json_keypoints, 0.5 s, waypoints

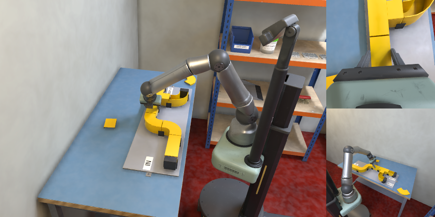R 527 138 78, 19 -51 -84, -94 -34 -1, 59. Base. Camera -139 1255 980, 39 -72 -58, -87 -49 3
{"arm": {"points": [504.0, 200.2, 178.1, 564.1, 151.9, 78.1, 490.1, 125.0, 77.6]}, "base": [0.0, 0.0, 0.000]}

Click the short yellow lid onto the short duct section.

{"arm": {"points": [504.0, 199.5, 183.1, 569.9, 153.7, 82.8, 483.7, 122.4, 82.4]}, "base": [0.1, 0.0, 0.000]}
